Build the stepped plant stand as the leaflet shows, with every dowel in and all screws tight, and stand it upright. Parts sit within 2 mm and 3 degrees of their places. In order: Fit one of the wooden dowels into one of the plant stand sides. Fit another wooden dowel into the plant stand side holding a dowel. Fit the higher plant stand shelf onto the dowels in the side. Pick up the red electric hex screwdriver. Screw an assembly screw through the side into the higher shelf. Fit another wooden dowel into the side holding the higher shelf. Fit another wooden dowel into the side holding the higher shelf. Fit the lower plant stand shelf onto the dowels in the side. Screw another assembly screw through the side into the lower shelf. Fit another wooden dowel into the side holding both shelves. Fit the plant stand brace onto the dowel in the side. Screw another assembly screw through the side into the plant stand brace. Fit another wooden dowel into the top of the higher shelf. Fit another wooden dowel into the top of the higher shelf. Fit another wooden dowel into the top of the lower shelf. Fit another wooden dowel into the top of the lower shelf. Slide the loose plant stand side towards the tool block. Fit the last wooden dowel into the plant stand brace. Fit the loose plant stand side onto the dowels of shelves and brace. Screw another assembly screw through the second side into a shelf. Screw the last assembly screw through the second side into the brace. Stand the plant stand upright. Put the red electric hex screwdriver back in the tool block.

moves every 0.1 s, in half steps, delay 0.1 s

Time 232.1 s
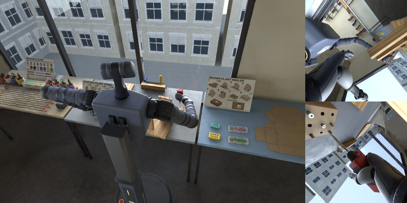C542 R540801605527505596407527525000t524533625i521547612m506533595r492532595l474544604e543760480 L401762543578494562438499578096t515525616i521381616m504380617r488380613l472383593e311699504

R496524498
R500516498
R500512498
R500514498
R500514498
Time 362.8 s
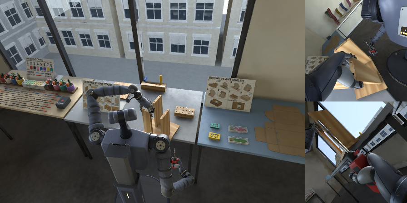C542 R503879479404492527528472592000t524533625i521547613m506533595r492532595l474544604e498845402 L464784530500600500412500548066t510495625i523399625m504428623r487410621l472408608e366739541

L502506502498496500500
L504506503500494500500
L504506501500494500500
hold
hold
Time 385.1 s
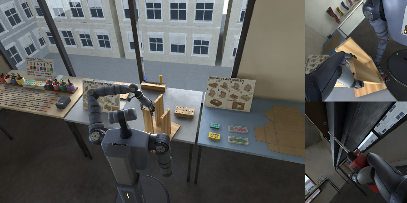C542 R455899527400493501503472596000t524533625i521547613m506533595r492532595l474544604e497861445 L465784533500600500412500547066t512494625i523398625m504429623r487410621l472408608e367739541

L511496508
L511496510
L510496512
L510498512
L510498512
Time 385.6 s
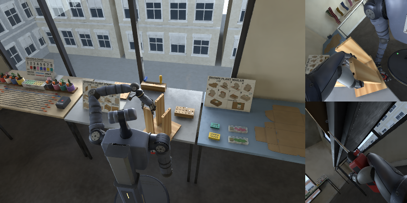C542 R455899527400493501503472596000t524533625i521547613m506533595r492532595l474544604e497861445 L467783535500600500412500547065t512494625i522399626m504429623r487410621l472408608e369740542

L510498512500498500500
L510498512
L510500512t509444487
L510500514
L510498514
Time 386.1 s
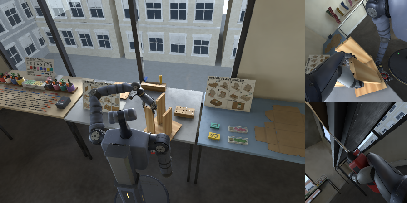C542 R455899527400493501503472596000t524533625i521547613m506533595r492532595l474544604e497861445 L469783537500600500412500548065t512494625i523399626m504429623r487410621l472408608e371740543

L510498514
L510498512
L510500514
L510500516
L510500516
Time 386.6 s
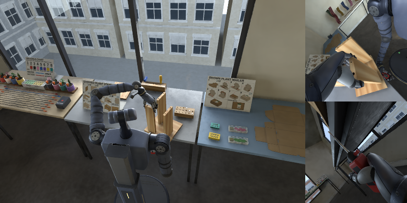C542 R455899527400493501503472596000t524533625i521547613m506533595r492532595l474544604e497861445 L471783540500600500412500548065t513494626i523399626m504429623r487410621l472408608e373741543

L510500514
L510498512
L510500512
L510500514
L510502516
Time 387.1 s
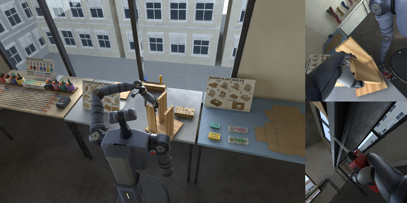C542 R455899527400493501503472596000t524533625i521547613m506533595r492532595l474544604e497861445 L473783542500600500412500548065t513494626i523399625m504429623r487410621l472408608e376741544

L510500516
L508500513500496500500
L508498513
L508498513
L510500514
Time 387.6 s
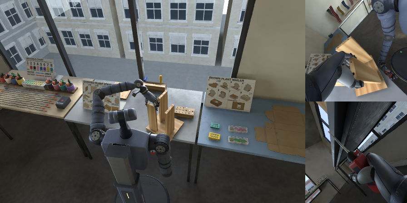C542 R455899527400493501503472596000t524533625i521547613m506533595r492532595l474544604e497861445 L474783545500600501412499547065t513494626i523399625m504429623r487410621l472408608e378742544

L510502514
hold
Lt510444487
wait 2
Lt506465496i497520503
Lt501494500i499504501
Lt500501500i500499500m500499500r500499500l500499500
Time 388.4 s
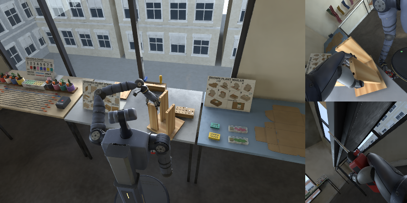C542 R455899527400493501503472596000t524533625i521547613m506533595r492532595l474544604e497861445 L475784546500600501412499547065t513494625i523398625m504429623r487410621l472408608e379742544

Lt500503500i500498500m500497500r500497500l500497499
L502496502t499503501i500498500m500495501r500495500l500496498
Lt500506500i499499500m500490501r500491500l500493497
Lt501511498i498501500m500475502r500486500l499489495
Lt503511497i497502501m500471502r500489500l499490495
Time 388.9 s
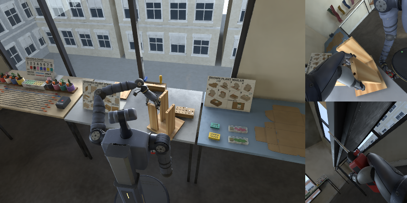C542 R455899527400493501503472596000t524533625i521547613m506533595r492532595l474544604e497861445 L476783547500600500411500546085t513505625i523392624m504417624r487400622l473402606e379742544

Lt503511497i497503501
Lt502505499i497502501m500489500
Lt501500500
Lt500498501
Li499503501
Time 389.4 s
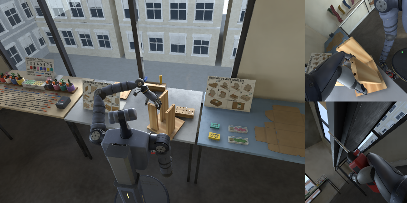C542 R455899527400493501503472596000t524533625i521547613m506533595r492532595l474544604e497861445 L476783546500600500411500546096t516513623i520394624m504394625r487394622l472396602e379742544

Li500503501
hold
hold
Li500502501
hold
Li501501501
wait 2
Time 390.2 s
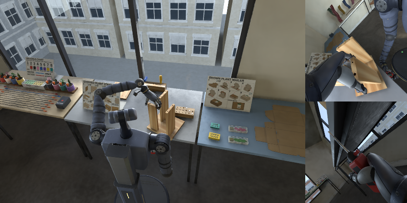C542 R455899527400493501503472596000t524533625i521547613m506533595r492532595l474544604e497861445 L476783546500600500411499546096t515512623i521394624m504394625r487394622l472396602e379742544

L498470502
L495440503
L496428501
L500438498i500498499
L503462496i500497499
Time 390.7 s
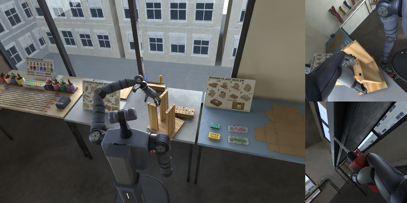C542 R455899527400493501503472596000t524533625i521547613m506533595r492532595l474544604e497861445 L475771547500600500411500546096t515512623i521398625m504394625r487394622l472396602e381737542

Li500496499
hold
hold
R508472477
R517444454500500498500
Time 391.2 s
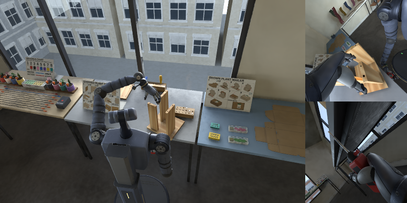C542 R455898527400493501503472596000t524533625i521547613m506533595r492532595l474544604e498860442 L476768547500600500411500546096t515512623i521394624m504394625r487394622l472396602e381736541

R524426439498498498500e544476399
R524416435e550468400
R528412437e533464406
R533410442500500498500
R534410447498498498500
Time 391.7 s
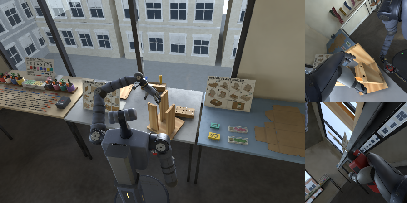C542 R462878511400494501502473596000t524533625i521547613m506533595r492532595l474544604e507852416 L476768547500600500411500546096t515512623i521394624m504394625r487394622l472396602e381736541

R538408451
R543408456
R545408460500498500500
R545406468
R548404475e544450464
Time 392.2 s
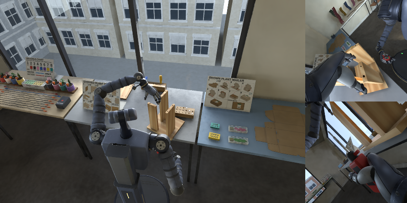C542 R474853498400496500501475597000t524533625i521547613m506533595r492532595l474544604e517838400 L476768547500600500411500546096t515512623i521394624m504394625r487394622l472396602e381736541

R554406480500498500500
R555406486
R556406492e522470485
R555406498e501494496
R556406506498498500500e492516511
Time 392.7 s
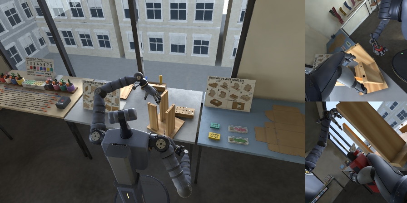C542 R489828494400496499500475597000t524533625i521547613m506533595r492532594l474544604e525829395 L476768547500600500411500546096t515512623i521394624m504394625r487394622l472396602e381736541

R557408513e511518522
R558408519e525520534
R557408525e544512541
R554410531e564498546
R551412536e573488552
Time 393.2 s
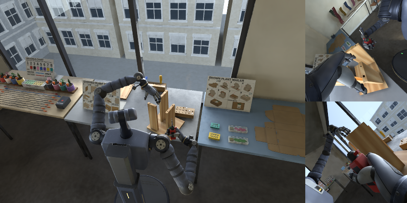C542 R504803499400496498499476597000t524533625i521547613m506533595r492532595l474544604e534832404 L476768547500600500411500546096t515512623i521394624m504394625r487394622l472396602e381736541

R548410542e567498567
R545410547e558506582
R540412553e562496584
R536414556e564482585
R529414561e562470584
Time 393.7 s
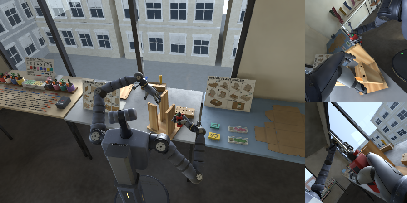C542 R517779512400496498499476597000t524533625i521547613m506533595r492532595l474544604e552830425 L476768547500600500411500546096t515512623i521394624m504394625r487394622l472396602e381736541

R525414564e558462586
R516416567e554456585
R509418572e546454586
R499418575e543440577
R489420573502504500500e541424565
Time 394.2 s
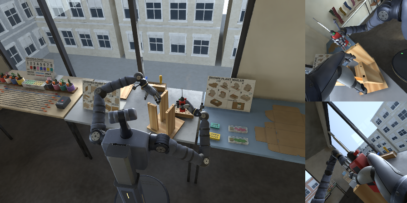C542 R522757530400496497498476597000t524533625i521547613m506533595r492532595l474544604e566816449 L476768547500600500411499546096t515512623i521394624m504394625r487394622l472396602e381736541

R481428570
R474434567
R465436568e503464585
R455436570500504502500
R441436570502504502500
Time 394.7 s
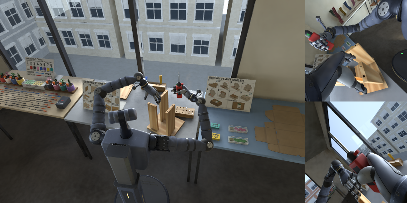C542 R515738548400495498499475597000t524533625i521547613m506533595r492532595l474544604e569802470 L476768546500600500411499546096t515512623i521394624m504394625r487394622l472396602e381736541

R431438564
R422442559
R419446556502502500500
R413450551502504500500
R408454547
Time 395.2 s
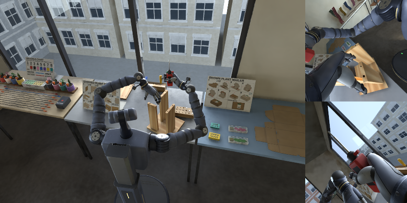C542 R496722565400494499501473596000t524533625i521547613m506533595r492532595l474544604e562791493 L476768547500600500411499546096t515512623i521394624m504394625r487394622l472396602e381736541

R405456542502502500500
R401460539502502500500
R408466532e464452549
R421472524e472456536
R449482514502502500500
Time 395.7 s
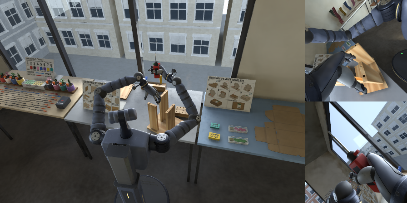C542 R474711574400493500502473596000t524533625i521547613m506533595r492532595l474544604e554782506 L476768547500600500411500546096t515512623i521394624m504394625r487394622l472396602e381736541

hold
hold
hold
hold
R496496499e500494500 L498494500e498494500
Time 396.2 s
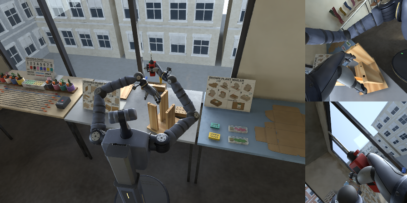C542 R469709576400493501503472596000t524533625i521547613m506533595r492532595l474544604e551778509 L476768547500600500411500546096t515512623i521394624m504394625r487394622l472396602e382737541

R496484499e500484502 L498484500e498484500
R498470498e500470502 L500472500e500472500
R498458498e500460502 L500460498e500462500
R498448498e498452502 L498448498e500454498
R498446498e498450502 L498446498e500454498
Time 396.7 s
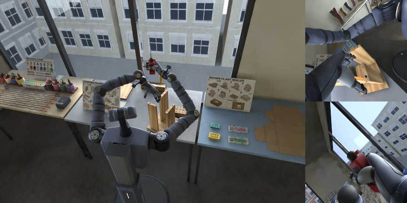C542 R468702576400493501503472596000t524533625i521547613m506533595r492532595l474544604e551770510 L476761547500600500411500546096t515512623i521394624m504394625r487394622l472396602e382728541

R498452498e500454500 L500454498e500458500
R500454500e500454500 L500456500e500458500
R500456500e500456500 L500456500e500456500
R500456498e500456500 L500456498e500456500
R498454498e500454500 L498456498e500456500
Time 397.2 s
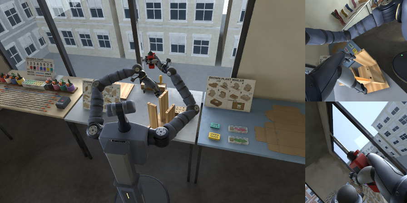C542 R468689576400493501503472596000t524533625i521547613m506533595r492532595l474544604e551758510 L476748547500600500411500546096t515512623i521394624m504394625r487394622l472396602e382716541

R498456498e500456500 L498458498e498458500
R498456498e500456500 L498458500e498458500
R500458500e500458500 L500460500e500458500
R500458500e500456500 L500458500e500458500
R500460498e500458498 L500460498e500460500
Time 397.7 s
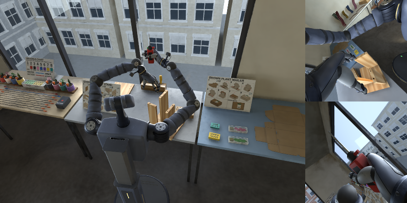C542 R468679576400493501503472596000t524533625i521547613m506533595r492532595l474544604e551749510 L476738547500600500411500546096t515512623i521394624m504394625r487394622l472396602e382707541

R498466498e502464498 L500468498e498464502
R498478498e502476498 L498482498e497474504
hold
hold
hold
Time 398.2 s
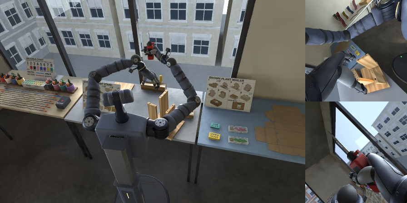C542 R468672576400493501503472596000t524533625i521547613m506533595r492532595l474544604e551742509 L475731547500600500411499546096t515512623i521394624m504394625r487394622l472396602e381700541

hold
L500496498
B501500502
B507500509
B515500521
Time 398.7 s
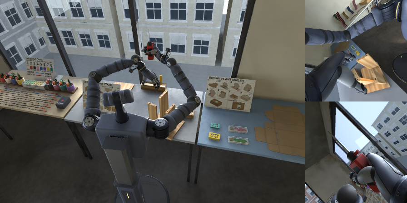C542 R468672576400493501503472596000t524533625i521547613m506533595r492532595l474544604e551742510 L475731547500600500411500546096t515512623i521394624m504394625r487394622l472396602e381699541

L497502508 B524501534
R494504513 B532501545
B539502553
L495500505 B545502562
R496498501 B549503569
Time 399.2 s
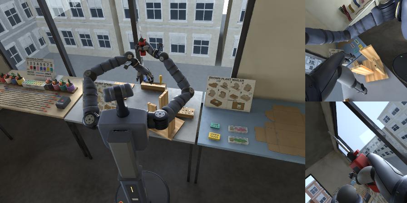C542 R447672597401493485487472595000t524533625i521547613m506533595r492532595l474544604e538742550 L459731569499600500405499531096t515512623i521394624m504394625r487394622l472396602e365700549

B552503574
B554504576
B553504576
R495498497 B551503573
B548503567
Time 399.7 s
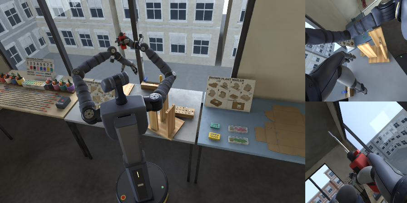C542 R404673623410493458461472588000t524533625i521547613m506533595r492532595l474544604e505742603 L424731600500600500400500503096t515512623i521394624m504394625r487394622l472396602e339700553

B544503562
B537502554
B530502542
R506496494 B522501530
L507498493 B513501518
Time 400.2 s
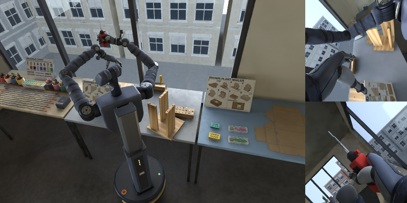C542 R369673634420493440444472578000t524533625i521547613m506533595r492532595l474544604e475742632 L393731615500600500402500483096t515512623i521394624m504394625r487394622l472396602e322700553

R511496495 B504501506
R513494493 B500501498
L509496495 B499501491
B500501485
B500501479
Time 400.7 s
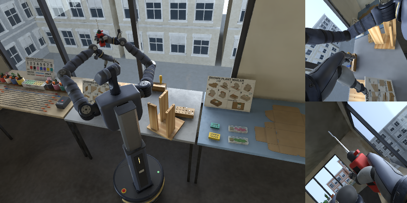C542 R370672635420493441445472578000t524533625i521547613m506533595r492532595l474544604e477742632 L394731616500600500401500483096t515512623i521394624m504394625r487394622l472396602e322699556

B500501472
R503500500 B500501465
B500501459
L505498497 B500501453
R504498498 B500501448
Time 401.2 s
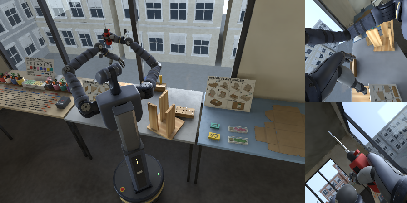C542 R386672641413493451455472585000t524533625i521547613m506533595r492532595l474544604e494742623 L407731619500600500400500496096t515512623i521394624m504394625r487394622l472396602e330699569

B500501443
B500501439
B501501434
R502496497 B501501430
B501501426
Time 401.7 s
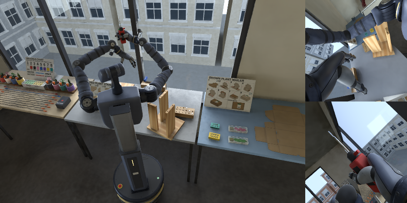C542 R417673646404493472475472593000t524533625i521547613m506533595r492532595l474544604e519742603 L433731620500600500402500518096t515512623i521394624m504394625r487394622l472396602e347699589

B500501423
R501498496 L501500496 B500501420
B501501419
B501501418
B501501415
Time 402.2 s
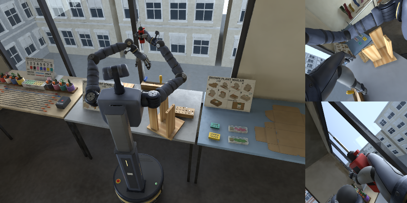C542 R458672641400493501503472596000t524533625i521547613m506533595r492532595l474544604e543742570 L465731611500600500411500546096t515512623i521394624m504394625r487394622l472396602e374699608

B501501414
L500498498 B501501414
B501501414
B501501415
B501501416
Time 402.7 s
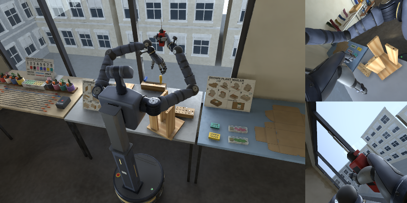C542 R498672623406493533533472590000t524533625i521547613m506533595r492532595l474544604e556742529 L496731593500600500431500572096t515512623i521394624m504394625r487394622l472396602e408699618

B501501418
B501501420
B501501422
B501502425
B501502429
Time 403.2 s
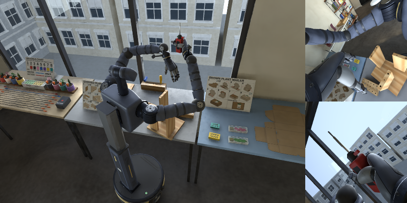C542 R529672595420493559559472576000t524533625i521547613m506533595r492532595l474544604e556742489 L518731567500600500455500589096t515512623i521394624m504394625r487394622l472396602e441699617

B501502433
B501502437
R497498502 L497500502 B501502441
B501502446
B501502451
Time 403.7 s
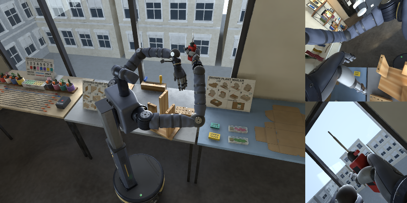C542 R547672567436493577575472560000t524533625i521547613m506533595r492532595l474544604e548742459 L529731543500600501478499598096t515512623i521394624m504394625r487394622l472396602e466699610

B501502457
B501502463
R497498503 B501502469
L497498503 B500502475
B500502481
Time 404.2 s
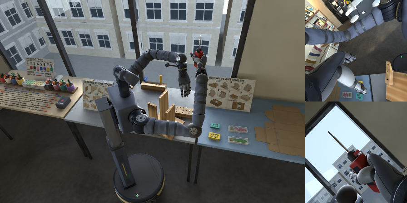C542 R554672549448493585583472548000t524533625i521547613m506533595r492532595l474544604e540742442 L533731527500600501492499600096t515512623i521394624m504394625r487394622l472396602e479699604

R496498502 B501502489
B501502495
R498498506 L499500504
hold
hold
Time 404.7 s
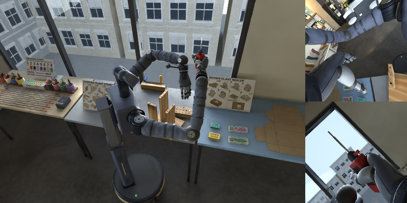C542 R555672545451493587585472545000t524533625i521547613m506533595r492532595l474544604e538742440 L533731524500600500495500600096t515512623i521394624m504394625r487394622l472396602e481699603

hold
B500500500
Lm500502500
Li498500500m500523498r500513501l500503502
Li496500500m501551480r501546492l502527507
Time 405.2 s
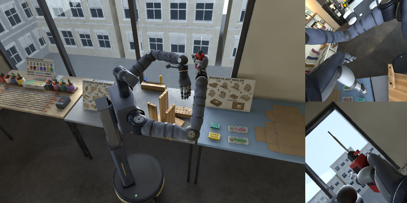C542 R554672545451493587584472546000t524533625i521547613m506533595r492532595l474544604e538742440 L532731524500600500495500600096t515512623i521394624m504399625r487396622l472396602e480699603

Li495500500m502555461r502561469l506556494
Li496500500m502538457r502549449l507561466
Lm502515471r501522455l504537454
Lr501506476l502511463
Lm500502493r501501493l500500486
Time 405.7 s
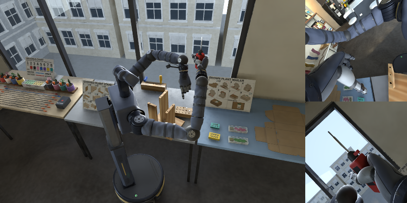C542 R555672545451493587584472546000t524533625i521547613m506533595r492532595l474544604e538742440 L533731524500600500495500600072t515512623i516394624m506456579r489459571l478461565e481699603

L499500502t500498501i500505502m500500495r501501496l501500494
L501520518493504502500t500490502i500515502
L503548544482510506500t500488501i500516499
L506570566474516510500t500486501i500512497
L506582579471522510500t500491500i500510487
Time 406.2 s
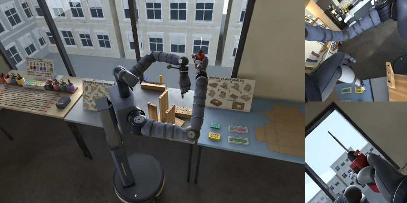C542 R554672545451493587585472545000t524533625i521547613m506533595r492532595l474544604e538742440 L533740531496599489502511599053t515501625i516411624m506456575r490460567l479461560e481710612

L504588578472524509500i501512484
L504588575478524505500t500500497i501511486
L502586571483526502500t500495493i501510493
L500588570486526499500t501490486i501509498
L497590567491526495500t500489484i501511500
